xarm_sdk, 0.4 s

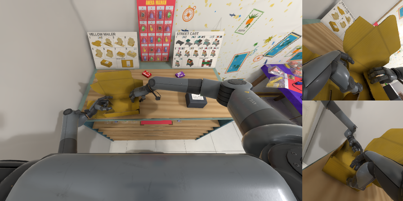R 501 100 62, -1 25 -97, -7 96 25, 34, tips 17 25 123, 26 75 124, 6 78 124, -15 75 120. L 472 284 70, 13 -98 -11, -99 -14 8, 45, tips 19 -6 124, 28 -91 125, 6 -44 73, -13 -41 66. Base. Head 0 58. Camera 114 -2 677, 53 0 -85, 0 -100 0
right.set_servo_cartesian([501.4, 99.6, 61.7, 165.2, 0.5, -176.2])
right.set_gripper_position(304)
right.move_thumb(17.2, 25.4, 122.9)
right.move_index(26.1, 74.8, 124.1)
right.move_middle(5.6, 77.8, 124.0)
right.move_ring(-15.1, 75.0, 120.4)
left.set_servo_cartesian([472.3, 284.4, 69.6, 143.1, -82.2, -45.1])
left.set_gripper_position(394)
left.move_thumb(19.4, -6.2, 123.6)
left.move_index(27.6, -90.7, 124.6)
left.move_middle(5.6, -43.8, 73.3)
left.move_ring(-13.2, -40.7, 65.5)
base.move(0.0, 0.0, 0.0)
head.move(0.1, 58.0)

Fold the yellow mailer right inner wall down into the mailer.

right.set_servo_cartesian([505.6, 92.1, 45.3, 177.2, -0.2, -176.4])
right.set_gripper_position(180)
right.move_thumb(17.1, 26.5, 122.6)
right.move_index(26.2, 72.2, 123.5)
right.move_middle(5.6, 74.8, 124.0)
right.move_ring(-15.1, 74.8, 121.4)
left.set_servo_cartesian([472.3, 285.1, 62.5, 135.1, -81.6, -37.4])
left.set_gripper_position(408)
left.move_thumb(16.5, -4.0, 123.3)
left.move_index(27.5, -89.7, 124.9)
left.move_middle(5.6, -43.8, 73.4)
left.move_ring(-13.2, -40.7, 65.6)
